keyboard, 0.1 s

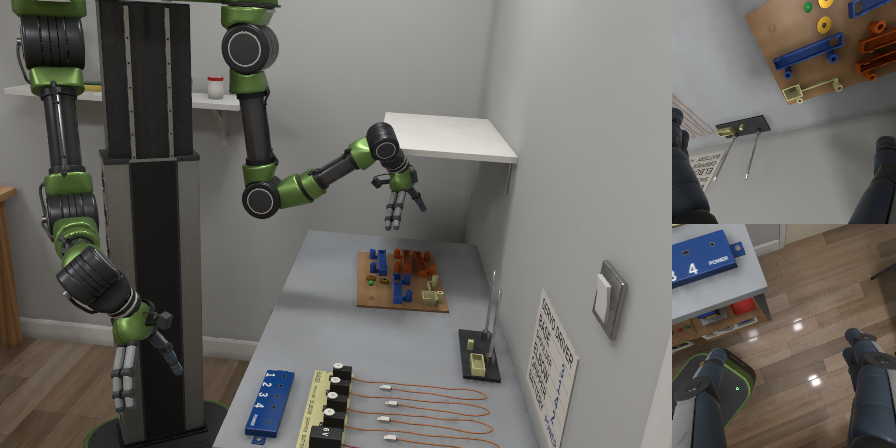R -295 651 943, 29 93 -22, -37 -11 -92, 126, tips 0 -75 146, 12 74 147, -12 74 147. L 223 519 1537, 24 96 -16, 51 1 86, 126, tips 0 102 127, 12 -101 129, -12 -101 129. Base. Camera 1556, 2 33 94, 100 -5 0

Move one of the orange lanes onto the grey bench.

L> a1 f7 w3 i2 q1 j2
